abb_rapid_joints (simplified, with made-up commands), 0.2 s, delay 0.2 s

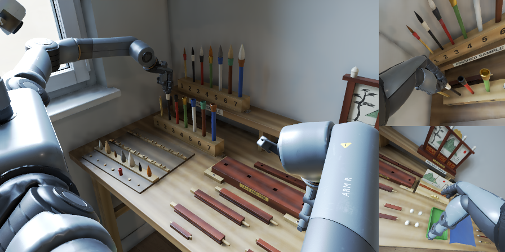R joints 40 93 -31 112 -103 63 -144, 538 -280 263, 0 0 -100, 100 0 0, 96, tips 17 -13 122, 29 106 123, 6 107 125, -18 107 121. L joints 53 91 -63 66 -94 45 -150, 617 578 197, 5 -2 -100, -83 -56 -3, 0, tips 16 -44 122, 24 -51 125, 6 -48 122, -13 -40 64. Torso joints 650. Base. Camera 113 -542 711, 41 77 -49, 87 -49 -5
T_ROB_R: MoveAbsJ [39.8,92.6,-31.2,112.0,-102.9,63.1,-143.7], v10, fine, tool0;
T_ROB_R: g_MoveTo 96.0;
T_ROB_R: Set_thumb [16.8,-12.7,121.9];
T_ROB_R: Set_index [29.1,106.0,123.5];
T_ROB_R: Set_middle [5.6,107.0,124.6];
T_ROB_R: Set_ring [-18.0,106.8,121.1];
T_ROB_L: MoveAbsJ [52.6,91.3,-63.1,66.4,-93.6,44.6,-150.4], v10, fine, tool0;
T_ROB_L: g_MoveTo 0.0;
T_ROB_L: Set_thumb [16.0,-44.2,122.0];
T_ROB_L: Set_index [23.8,-50.9,124.7];
T_ROB_L: Set_middle [5.6,-48.4,122.3];
T_ROB_L: Set_ring [-13.1,-40.0,64.1];
Set_torso [650.0];
Set_base [0.0,0.0,0.0];

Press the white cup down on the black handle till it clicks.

T_ROB_R: MoveAbsJ [39.7,92.6,-31.2,112.0,-103.0,63.0,-143.7], v20, fine, tool0;
T_ROB_L: MoveAbsJ [51.1,88.6,-63.7,63.3,-93.2,42.5,-151.7], v80, fine, tool0;
T_ROB_L: Set_thumb [24.9,-85.2,94.2];
T_ROB_L: Set_index [21.8,-25.8,110.6];
T_ROB_L: Set_middle [5.6,-30.7,110.5];
T_ROB_L: Set_ring [-13.2,-40.0,59.2];
